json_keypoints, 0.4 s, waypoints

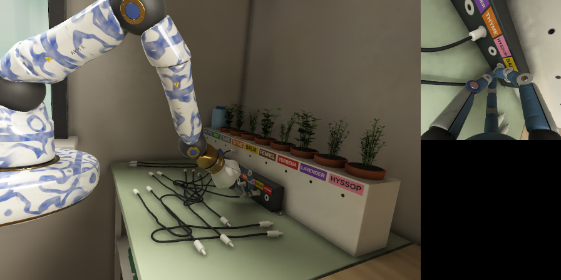R 643 -92 44, 78 6 -62, 36 -85 38, 3, tips 0 -2 150, 15 9 147, -7 7 150. Base. Camera 213 -677 321, 44 88 -17, 90 -43 8
{"arm": {"points": [548.9, -99.2, 118.3, 638.6, -82.0, 39.5, 647.1, -101.9, 48.3], "thumb": [0.0, -1.7, 150.3], "index": [15.3, 8.8, 146.7], "middle": [-6.9, 7.0, 150.4]}, "base": [0.0, 0.0, 0.000]}

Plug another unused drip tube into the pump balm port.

{"arm": {"points": [547.9, -99.8, 117.9, 632.3, -70.2, 33.7, 651.5, -115.4, 53.8], "thumb": [0.0, -30.9, 141.6], "index": [18.7, 11.3, 146.1], "middle": [-22.6, 11.2, 142.4]}, "base": [-0.5, -0.1, -0.001]}
